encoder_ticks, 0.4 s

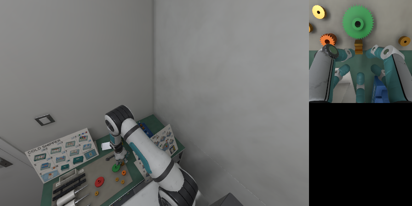R joints -16 55 105 -2 20 71, 529 135 89, 0 -1 -100, 60 -80 1, 46, tips 0 -31 146, 29 -9 146, 18 25 147, -18 25 146, -30 -10 147. Torso joints 872. Base. Camera 16 140 1033, 67 -44 -60, -55 -83 0
1862,2676,3240,2024,2278,2859,46,0,-31,146,29,-9,146,18,25,147,-18,25,146,-30,-10,147,872,0,0,2048

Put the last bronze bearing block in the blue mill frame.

1849,2694,3238,2048,2257,2851,46,0,-31,146,29,-9,146,18,25,147,-19,25,146,-29,-10,146,872,0,0,2048
